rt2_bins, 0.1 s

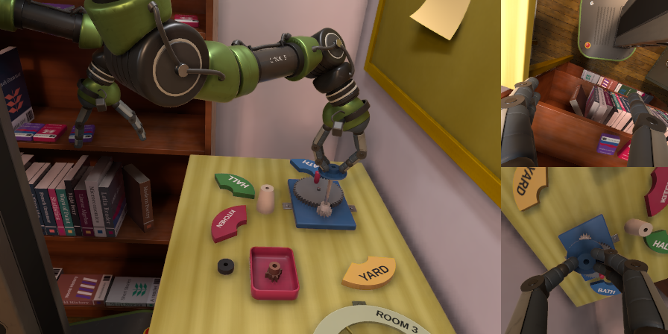R 568 -48 947, 0 0 -100, -82 58 0, 19, tips 0 -17 145, 12 18 146, -12 19 146. L 107 221 913, 10 0 -100, -100 0 -10, 126, tips 0 75 145, 12 -74 147, -12 -74 147. Camera 174 -642 1339, 28 81 -51, 96 -28 7

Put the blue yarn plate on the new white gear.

0 128 129 126 128 128 128 247 128 128 128 128 128 128 128 128 128 128 128 128 128 128 128 0 128 128 128 128 128 128 128 128 128
